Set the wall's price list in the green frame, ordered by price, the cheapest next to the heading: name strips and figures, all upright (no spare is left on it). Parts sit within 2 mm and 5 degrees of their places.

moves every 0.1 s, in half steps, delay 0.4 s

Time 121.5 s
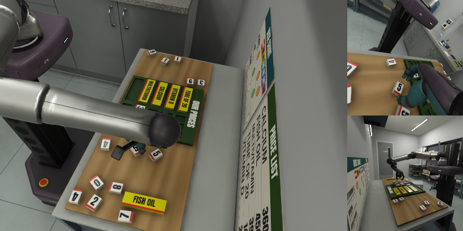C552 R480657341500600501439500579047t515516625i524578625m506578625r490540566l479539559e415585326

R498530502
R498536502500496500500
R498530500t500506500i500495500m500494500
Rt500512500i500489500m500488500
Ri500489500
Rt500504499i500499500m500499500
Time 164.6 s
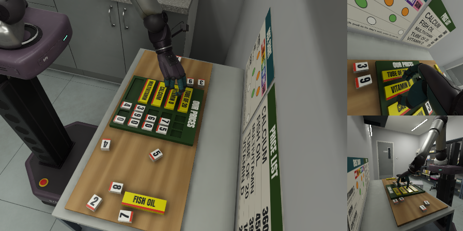C552 R512653403500600499552499414047t515516624i524577625m507578625r490540566l479539559e446528427

R558516541502544500500e552608499
R537516524502530500500e536582492
R518510509e520548493
hold
R500500500
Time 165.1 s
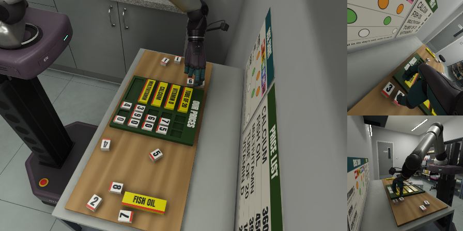C552 R535655419500600500498500400047t515516624i524577625m507578625r490540566l479539559e463554429

hold
hold
hold
hold
R498498498
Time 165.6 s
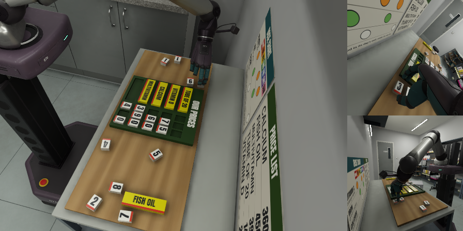C552 R538657421499600500488500401047t515516624i524577625m507578625r490540566l479539559e466560428

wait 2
R498514498
R498528498
R498536498
R498528498t500507500i500495500m500494500
R498516498500500498500t500513500i500489500m500488500
R498506498i500489500
Rt500505499i500498500m500498499
Rt501512497i499498499m499497498r500500498l500501498
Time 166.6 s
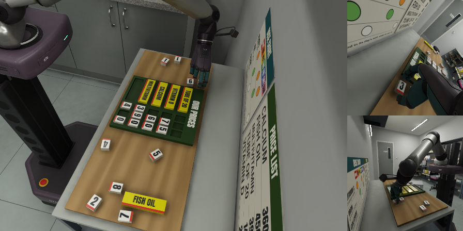C552 R538662421499600500488500401045t515517624i524577625m507577625r490540566l479539559e467563428

Rt502519495i499494498m499494497r500500497l501500497
R496498498t502519495i499492498m499492497l501501497
R496488498t502519495i499490498m500490497r500500497l501501498
R494474496500498500500r500500497l500500498
R488452491500492500500l500500498
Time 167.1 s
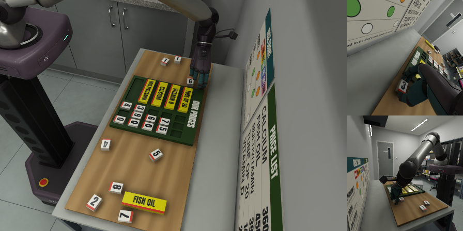C552 R538663421500600500488500401032t515524624i523571625m506571625r490540565l478539558e467563428

R479436481500482500500r500500497l500500498
R460442462500464500500
R439458445500446500500t501519495r500501497l500501498e447382475
R420478428498432500500
R408490421500422500500
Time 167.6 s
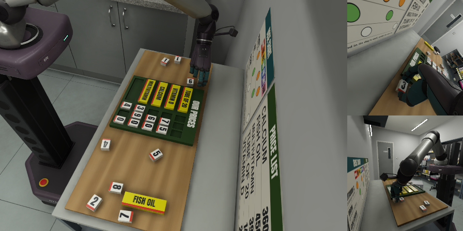C552 R537657420500600500492500400031t515525624i523571625m506570625r490540560l479540554e465557427

R402496417500418500500r499501499l500501498
R402498417500418500500
R411500431500428500500e446436489
R427500446500442502500r500501499e460456504
R442500457500452502500e471474525
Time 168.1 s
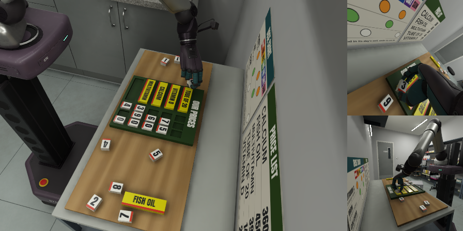C552 R523652406501600500537499407031t515525624i523570625m507570625r490541557l478541552e453533421

R450500459500458500500
R452500460502462500500
R450502461502464502500
R454500464502466502500
R458500464500466500500
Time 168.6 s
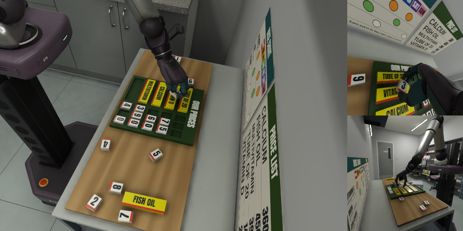C552 R510652395501600499572499431031t515525624i523570625m507570625r490542556l478542551e444524422

R462498466500466500500
R456502462500460500500
R448504455500454500500
R450508455500454498500
R460512464502462498500
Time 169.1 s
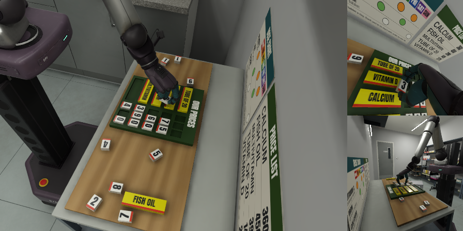C552 R501652387500600500587500450031t515525624i523570625m507570625r490542556l478542551e441520406

R473514479502476498500
R487514489
hold
hold
hold
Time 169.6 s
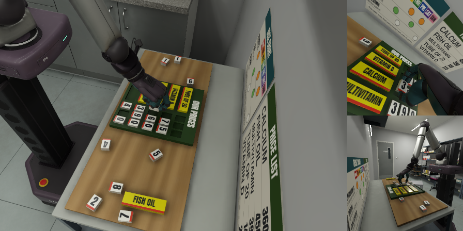C552 R493654380500600500597500474031t515525624i523570625m506570625r490542556l478542551e435520383

hold
R498506500500498500500
R498510500
R498516500
R498516500
R498514500
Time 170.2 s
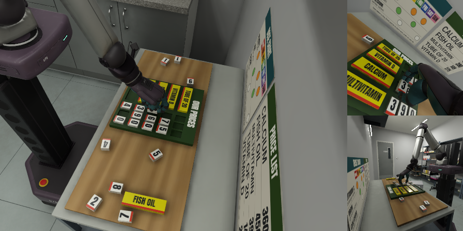C552 R492656379500600500597500477031t515525624i523570625m507570625r490542556l478542551e434521377

R498512500
R498508500
R498508500
hold
hold
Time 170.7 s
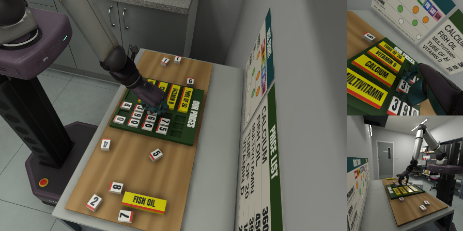C552 R492659379500600500598500478031t515525624i523570625m507570625r490542556l478542551e436524376

hold
hold
R498496500
R498494500t501515496i500493498m500493498r500501500
Rt500505499i500498499m500498499r500501500
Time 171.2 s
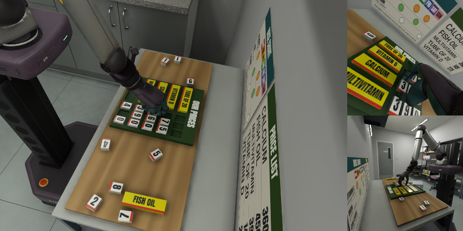C552 R492660379500600500598500478031t515525624i523570625m507570625r490542556l478542551e437525375

R500496498t500499500i500501500m500501500r500499500
Rt500497500i499503500m500503500r500499500
hold
R500500498i500502500m500502500
R502500500t500498500r500500501l500499501
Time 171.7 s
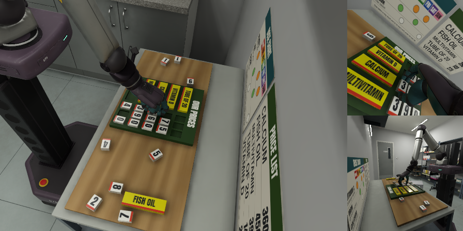C552 R492660379500600500598500478032t515524624i524571625m507571625r490543556l478542551e437524375

R502496500r500498503
R502492500l501497503
R500486500r500498503
R498482500l501499505
R496476500r500501504
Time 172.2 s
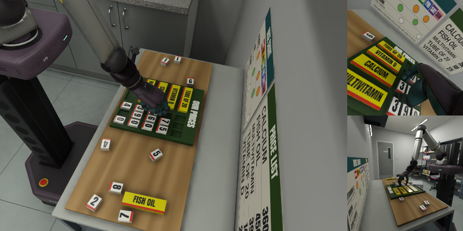C552 R492660379500600500598500478039t515520624i523574625m507574625r490541557l478541551e437525376

R498472502t500501500i500501500r500501506l500500505
R507474510500498500500t501505500i500498500m499498500r500501504l500500503
R521480527500496500500t501500500i500501500m499500500r500500503l500500502
R543488554500494500500t501506499i500497500m500497499r499500500
R566494581500492500500t500498500i500500501m501500500r500500501
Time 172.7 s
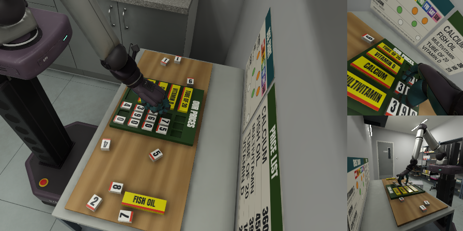C552 R493656379500600500598500478039t515520624i523574625m507574625r490540563l479539557e434522377

R585496606500490500500i500499500
R598498623500490500500m500501501r500500501
R601498631500490500500
R602500631500490500500
R592504619500490498500
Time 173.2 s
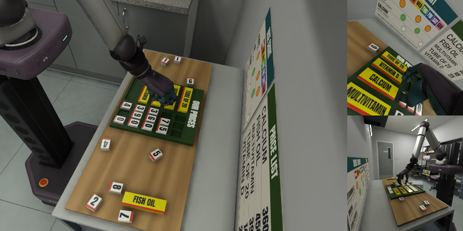C552 R502654390500600500598500482035t515522624i523573626m507572625r490540566l479539559e439521389

R581508602500490498500
R560514575
R539518552
R521514527500498498500
hold
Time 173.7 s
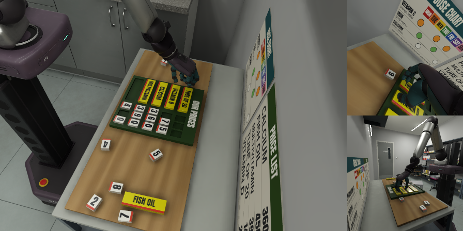C552 R522654415500600500599500489037t515521624i523572625m506573625r490540566l479539559e448527415

hold
hold
hold
R498516500
R498530500
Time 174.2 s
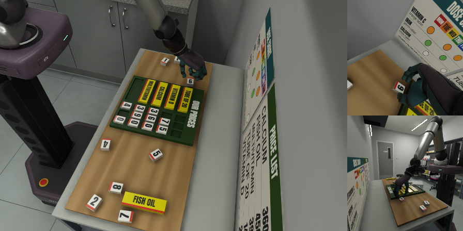C552 R527657422500600500600500491037t515521624i523572625m506573625r490540566l479539559e451531422

R498536498500502500500
R498530498t500506500i500495500m500494500
Rt500512500i500489500m500488500
R496506500500500500500i500489500
Rt500503500i500499500m500498499
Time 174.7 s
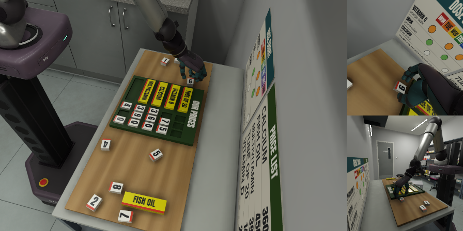C552 R527661422500600500600500491037t515521624i523572625m506573625r490540566l479539559e453534421

Rt501509497i499498498m499497497r500500498l500500498
Rt502517494i499495497m499494496r500500497l501500497
Rt502518494i499492498m499492497
R498488498t501518495i499491498m500491497r500500497l501501497
R498474496500498500500t501516495m500490497r500500497
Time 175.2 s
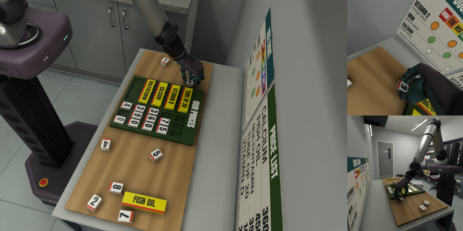C552 R527663422500600500600500491023t515528625i524566625m506566625r490540566l479539559e454535421

R495452488500492500500l500500498
R491440474500484500500t501517495r500500497l500500498
R484446451500470500500
R481464431500458500500r500501497l500501498
R478480417500448500500
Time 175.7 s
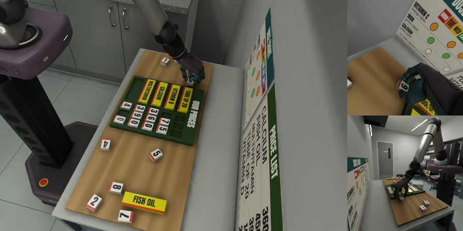C552 R527660422500600500600500492021t516529624i523566625m506565625r490540561l479540555e453533420

R479488409502444500500
R477492405502440500500r500501498l500501499
R475494393502434500500
R470494380502424498500e422582292
R469494368502418498500t500517495m500491497r499501499l500501499e417596314
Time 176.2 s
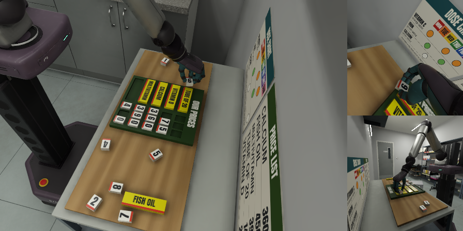C552 R524653409499600499598501520021t516529624i523566625m506565625r490541558l478541552e448529389

R467496364502416498500
R467498364502416498500
R465500364502416500500
R466504374502422500500
R470508388502430500500
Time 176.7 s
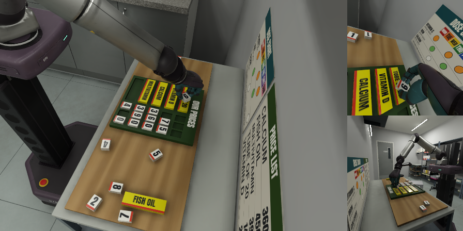C552 R519652386500600499575501566021t515529624i523565625m507565625r490542556l478542551e434544350

R476512417502444502500
R483516443502460502500
R490516467500476502500
R495514486
R498510496
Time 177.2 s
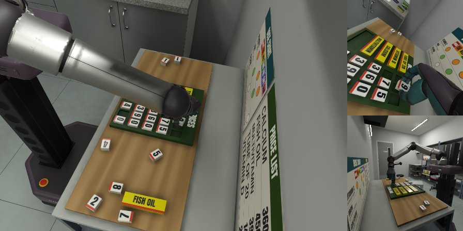C552 R513653361501600500532500595021t515529624i523565625m507565625r489542556l478542551e429561337

hold
hold
hold
hold
hold
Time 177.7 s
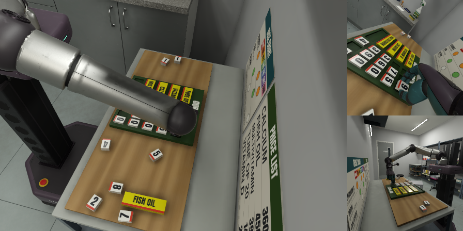C552 R512656357500600500522500598021t515529624i523565625m507565625r489542556l478542551e431565337

R498498502
R498498504
hold
Rt502517495m499491496r500501500
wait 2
R498504500
R498508500
R498514500
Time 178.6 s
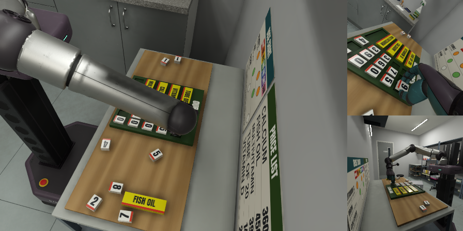C552 R512656358500600500522500598021t515529624i523565625m506565625r490543556l478542551e431565337

R498514500
R498514500500498500500
R498512502
R498510502
R498508502
